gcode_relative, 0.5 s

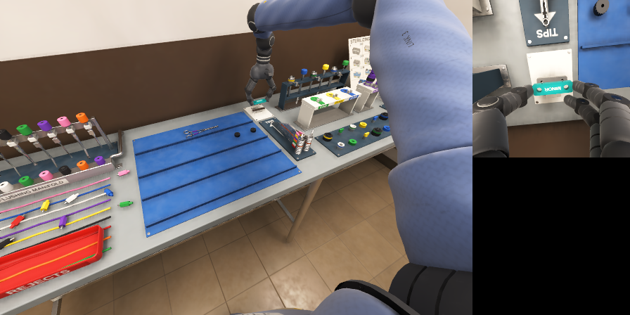R 984 -359 72, -1 1 -100, -4 100 1, 62, tips 0 -44 177, 15 47 178, -15 36 177. Base. Head -14 44. Camera 138 -26 538, 69 -17 -70, -24 -97 0

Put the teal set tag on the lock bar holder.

G91 G1 X33.7 Y6.2 Z-35.9 A0.1 B0.1 C-0.4 S47.3
